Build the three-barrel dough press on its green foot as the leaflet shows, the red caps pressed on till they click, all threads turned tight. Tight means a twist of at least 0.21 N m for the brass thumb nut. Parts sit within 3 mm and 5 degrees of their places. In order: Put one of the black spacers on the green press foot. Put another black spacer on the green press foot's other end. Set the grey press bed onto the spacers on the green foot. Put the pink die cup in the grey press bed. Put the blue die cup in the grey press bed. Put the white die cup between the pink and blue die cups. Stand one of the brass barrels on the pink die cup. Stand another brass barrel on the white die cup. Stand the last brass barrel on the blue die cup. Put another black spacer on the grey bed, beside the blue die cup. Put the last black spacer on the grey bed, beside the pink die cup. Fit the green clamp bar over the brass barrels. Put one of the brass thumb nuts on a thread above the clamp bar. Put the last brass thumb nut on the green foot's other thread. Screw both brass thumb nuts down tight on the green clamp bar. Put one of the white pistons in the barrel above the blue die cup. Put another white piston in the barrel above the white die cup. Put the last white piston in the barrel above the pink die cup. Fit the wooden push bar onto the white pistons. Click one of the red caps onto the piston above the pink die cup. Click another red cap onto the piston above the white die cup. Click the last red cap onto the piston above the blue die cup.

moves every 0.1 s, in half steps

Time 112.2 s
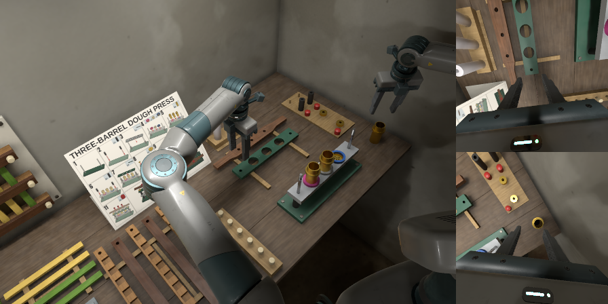C548 R624711475500598518600500500060e683637401 L496720441500600500566500425053e453653366

R535598526504512499500e510558518
R519584513504508499500e508560519
R509556505
hold
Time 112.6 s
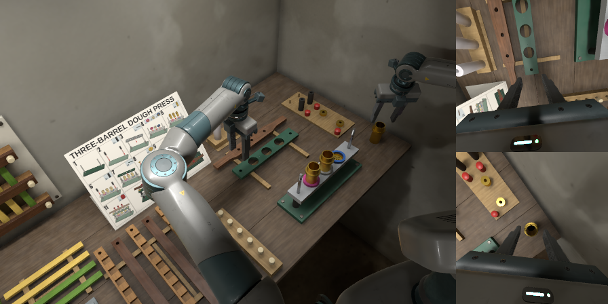C548 R628725478501598519600500494060e685645403 L496720441500600500566500425053e453653366

hold
R497500497500500500500
hold
hold
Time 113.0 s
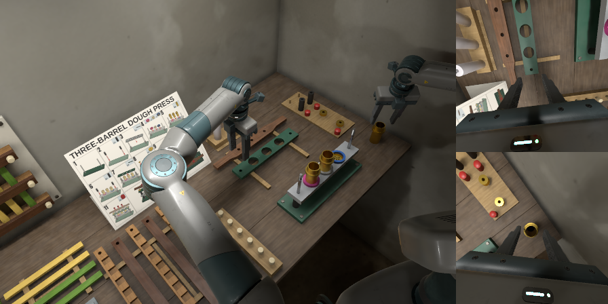C548 R628727478501598520600500494060e686647404 L496720441500600500566500425053e453653366

hold
hold
R499512498
R496526498
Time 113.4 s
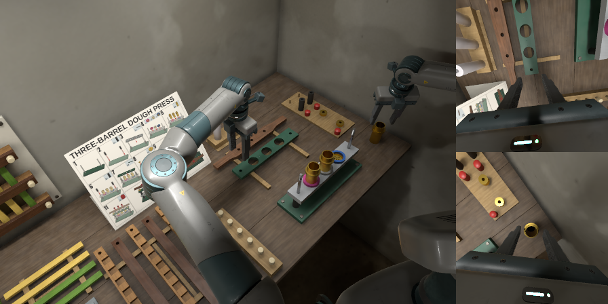C548 R628728479501598520600500494060e686647404 L496720441500600500566500425053e453653366

R496538498
R496536498
R499526498
hold
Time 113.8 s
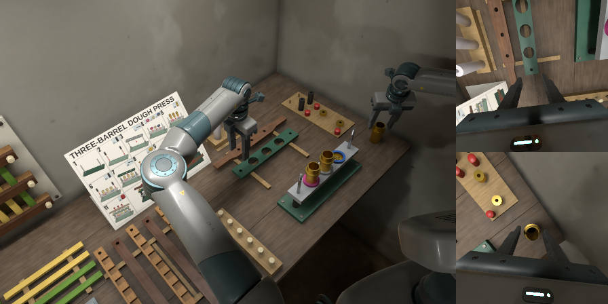C548 R628733479501598520600500494060e685649405 L496720441500600500566500425053e453653366

R500502497
hold
hold
hold
R499498498500500500460
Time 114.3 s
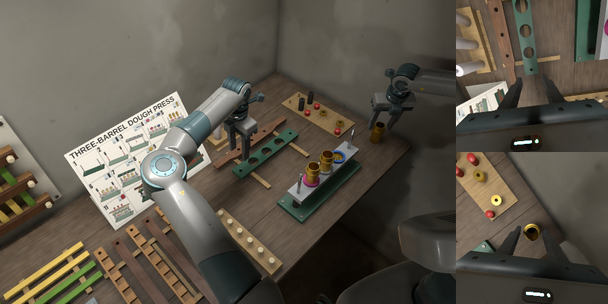C548 R628734479501598520600500494060e685650405 L496720441500600500566500425053e453653366

R499500498500500500460
R499498498500500500460
R497498497500500500490
R499496498500500500490
R499490496500500500490
R499464493
R498434486
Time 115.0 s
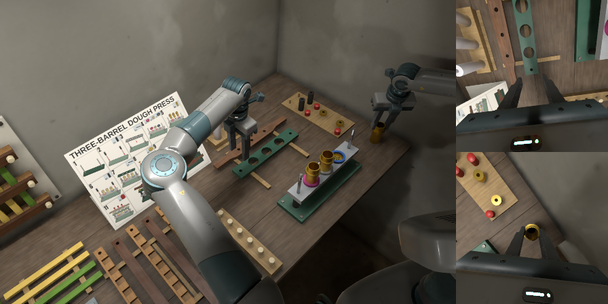C548 R628733478501598519600500494037e685649405 L496720441500600500566500425053e453653366

R497406466502498499500
R495392439502494499500
R489394402500492500500e538452455
R484402372500488500500e547458447
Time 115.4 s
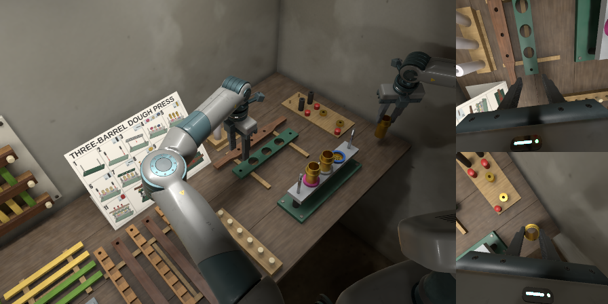C548 R627718471501598520600500497037e690643400 L496720441500600500566500425053e453653366

R472420351500486500500e544460447
R457436346500484500500e532466457
R431454359497484500500e503464479
R407466383497484500500e470460504
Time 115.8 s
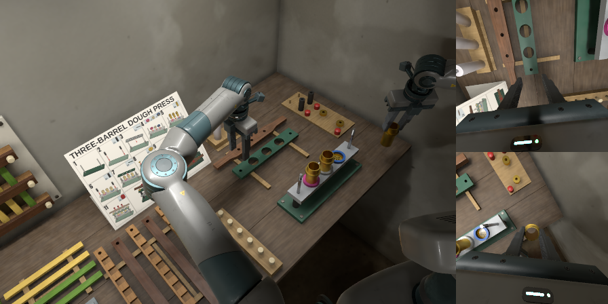C548 R622707448499598521600500505037e696637392 L496720441500600500566500425053e453653366

R376478414497482500500e428454532
R350486443497482500500e392452552
R333492473500482500500e365456563
R331498495500484500500e355466564
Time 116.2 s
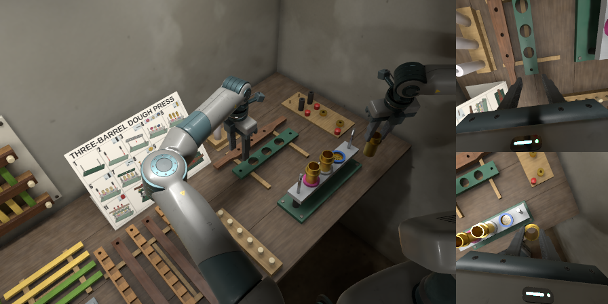C548 R601704438498598520599499514037e683629397 L496720441500600500566500425053e453653367

R356506506500488500500e370482557
R387512509500490503500e397496545
R431512505
R464506501
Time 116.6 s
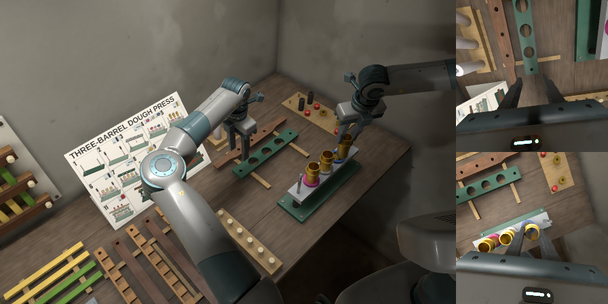C548 R581706439497598519598499520037e665627405 L495720441500600500566500425053e453653366

hold
hold
hold
hold
R500500500
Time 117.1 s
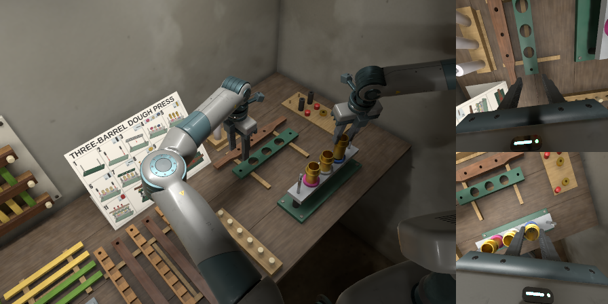C548 R579706439496598519598500521037e664627405 L495720441500600500566500425053e453653366

R500504500
R500508500
R500510497
R500510497
